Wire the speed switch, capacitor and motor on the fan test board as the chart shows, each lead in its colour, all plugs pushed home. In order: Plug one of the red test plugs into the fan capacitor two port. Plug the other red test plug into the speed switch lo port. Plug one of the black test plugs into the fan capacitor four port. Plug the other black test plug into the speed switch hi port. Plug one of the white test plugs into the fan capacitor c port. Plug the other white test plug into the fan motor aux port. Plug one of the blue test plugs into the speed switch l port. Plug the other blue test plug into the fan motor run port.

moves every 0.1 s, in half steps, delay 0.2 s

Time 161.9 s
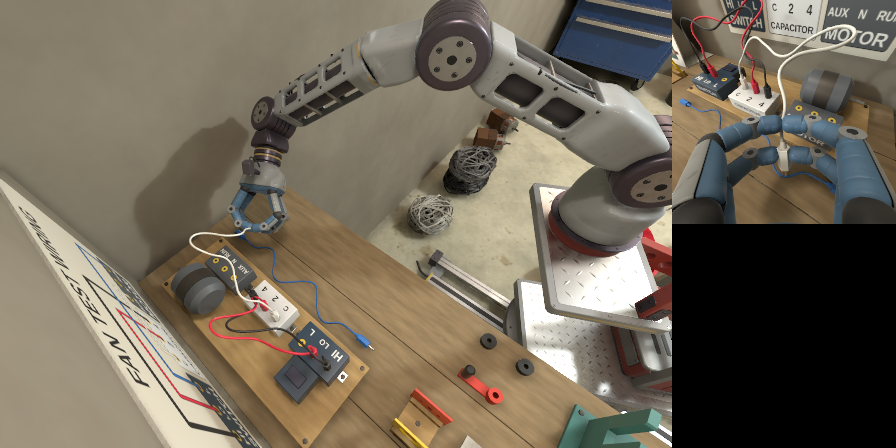C552 R454638346481549415402500522000t519492629i518505630m482512629r482487629e547562380

R480490460459502508500
R478492456461504508500
R473498450461504508500
R469504445465502507500
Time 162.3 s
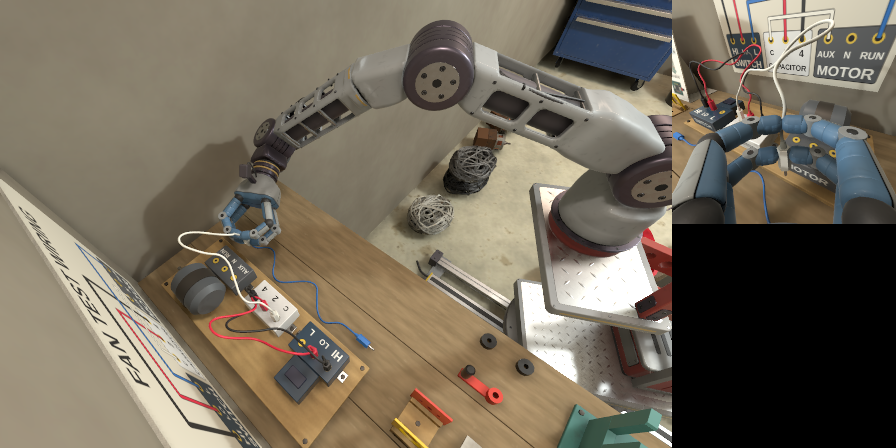C552 R450635338478522405403502523000t519492629i518505630m482512629r482487629e543571380

R467512449472502505500
R470512457480502502500
R481510474488502501500
R493508491
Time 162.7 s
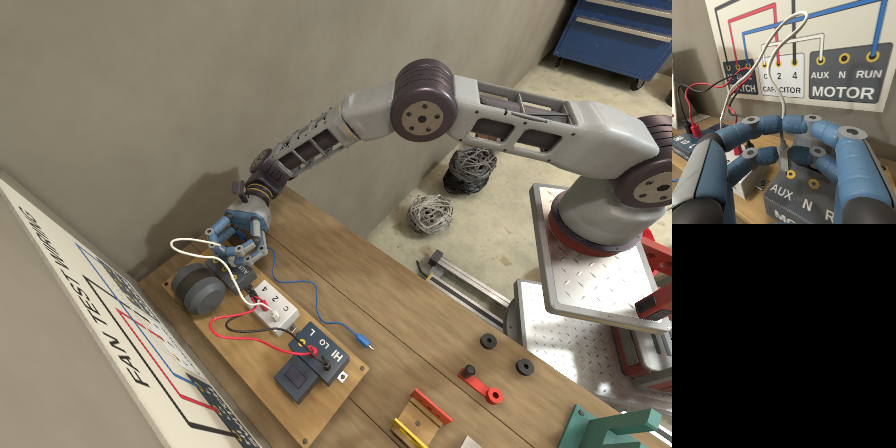C552 R444635328476502403403503524000t519492629i518505630m482512629r482487629e538584375

R500502500
hold
hold
hold
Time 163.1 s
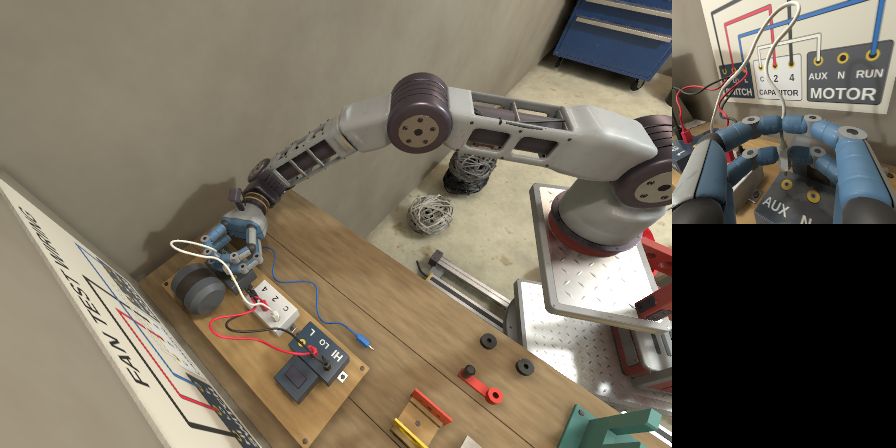C552 R442637325475497403403504525000t519492629i518505630m482512629r482487629e537589373

hold
R500506500
R500510500
R500514500
R500512500
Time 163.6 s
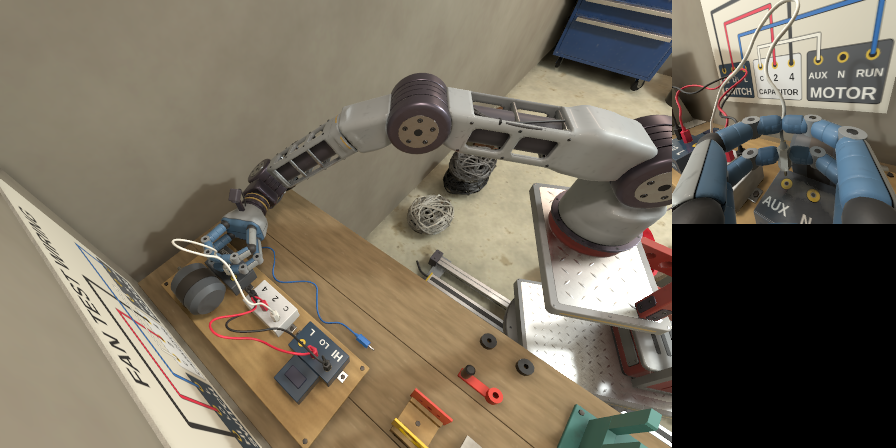C552 R442637325475497403403504525000t519492629i518505630m482512629r482487629e537589373

R500514500
R500512500
R500512500
R500512500
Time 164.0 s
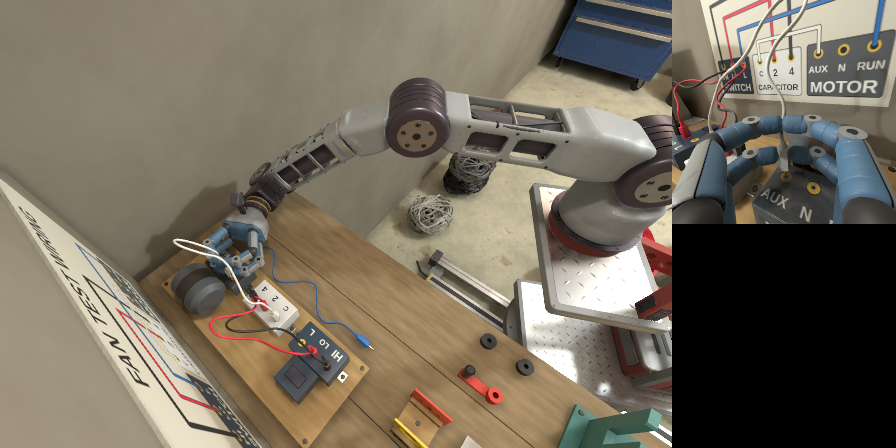C552 R442640325475497403403504525000t519492629i518505630m482512629r482487629e536591373

hold
R500510500
hold
hold
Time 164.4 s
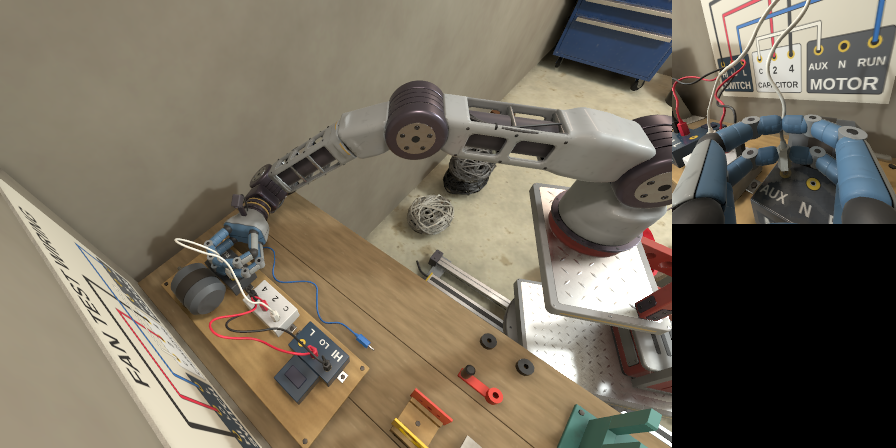C552 R442641325475497403403504525000t519492629i518505630m482512629r482487629e536592373

hold
R500508500t500508495i500486491m500489494r500512494
R500512502t500513491i500479484m500481488r500519488
R500518502t500515490i500477482m500479486r500522486
R500522500t500515489i500477482m500479486
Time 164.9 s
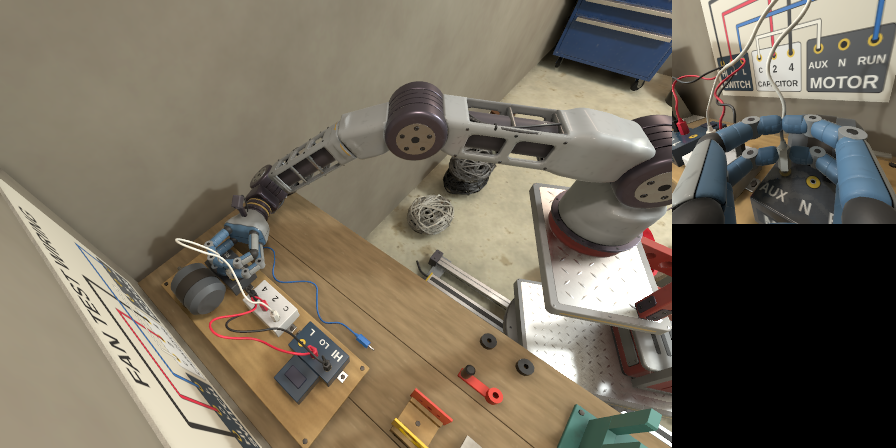C552 R442642325475497403403504525000t519492629i518505630m482512629r482487629e536593374

R500526500t500515490i500477483m500480487r500521487
R502526500t500512492i500480486m500483490r500518490
Rt500510494i500484489m500487493r500514493
R502518496t500509494i500485490m500488494r500513493
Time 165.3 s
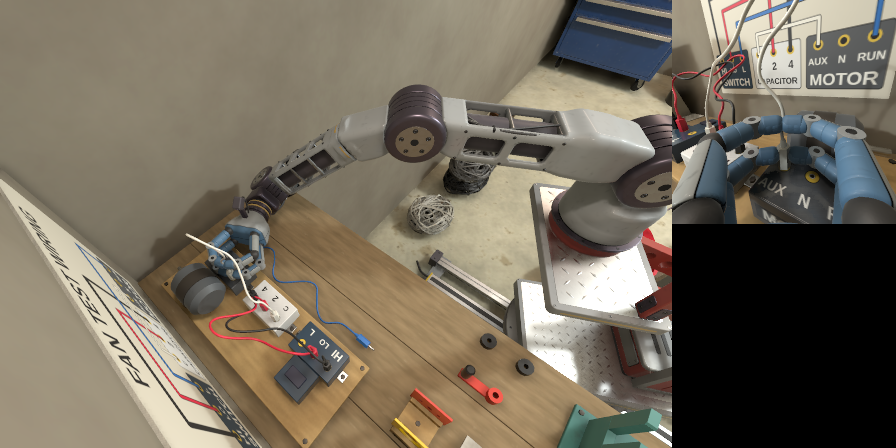C552 R442643325475497403403504525000t519493629i518505629m482511628r482488628e536595374

Rt500510494i500484490r500514493
Ri500483489m500487493r500515492
Rt500511493i500482488m500486492r500516491
R500514496t500509494i500485490m500488494r500514493
R500506496t500501497i500497495m500496498r500506497
R500502496t500491500i500510499m500505501r500497500
Rt500488501i500515500m500508502r500493501
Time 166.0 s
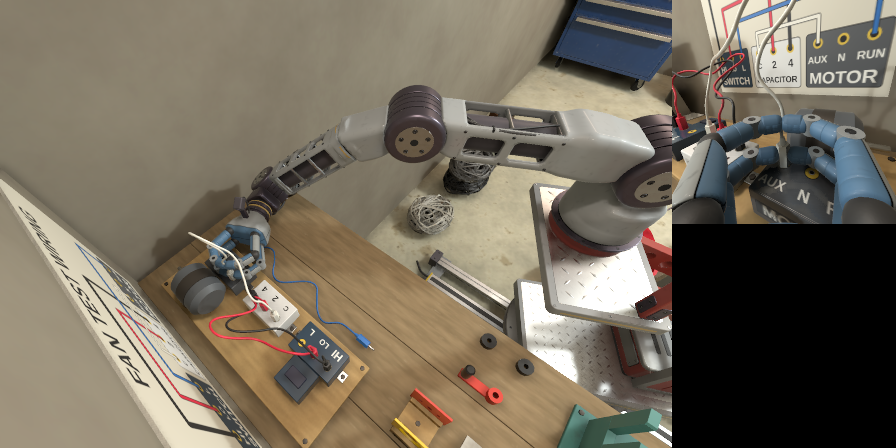C552 R442644326475497403403504525000t519493630i518505631m482511628r482487629e536595374

Rt500488502i500516501m500509503r500492502
Rt500494501i500509501m500507502
Ri500503500m500504501r500498501
Rt500501500m500501500
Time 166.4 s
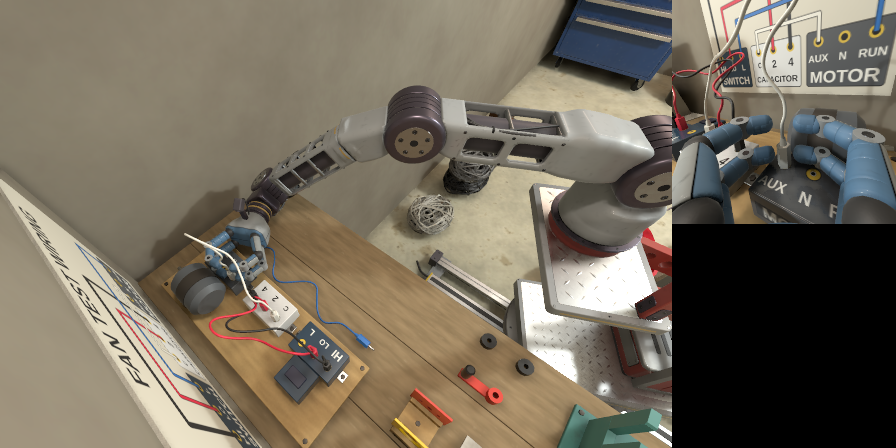C552 R442644325475497403403504525022t519481631i518519630m482518630r482481630e536595374

Ri500499500m500499500r500501500
hold
hold
R506492522502500500500
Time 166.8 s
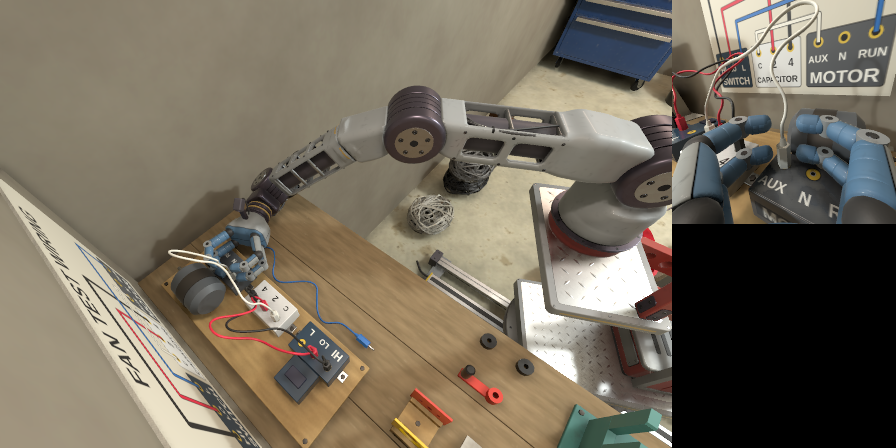C552 R442644325475497403403504525023t519481631i518520630m482520631r482480631e536595374

R510482539504500500500
R513466549516500494500
R512460541525502490500
R515454529533502489500
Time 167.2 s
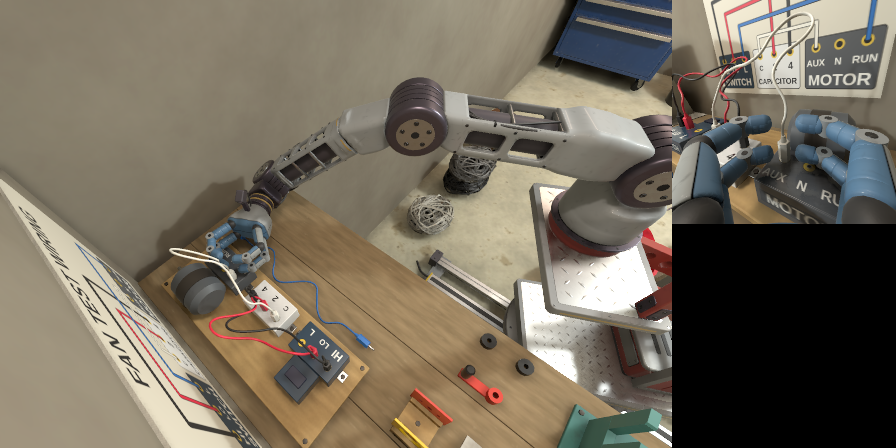C552 R443642330475499403403504525023t519481631i518519630m482520630r482480631e537592376

R519466514537502486500
R530472497539502486500
R539478486539502486500
R544486480539502486500
